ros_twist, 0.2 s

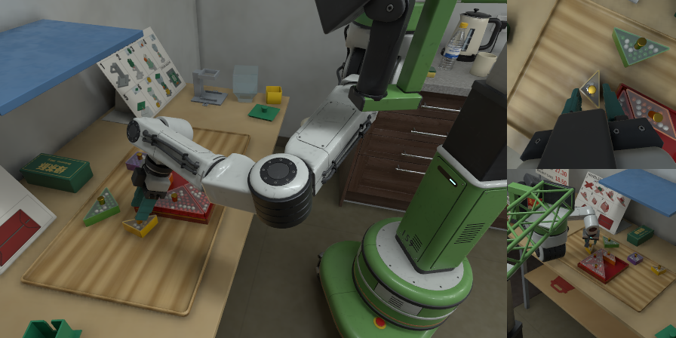R 879 29 82, 46 16 -87, 33 -94 0, 42. Base. Camera 694 608 667, -14 -76 -63, -99 15 4

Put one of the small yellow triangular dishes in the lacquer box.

twist: {linear: {x: 0.024, y: 0.010, z: -0.064}, angular: {x: 0.00, y: 0.00, z: 0.00}}
gripper: {position: 0.042}
cmd_vel: {linear: {x: 0.000, y: 0.000}, angular: {z: 0.00}}
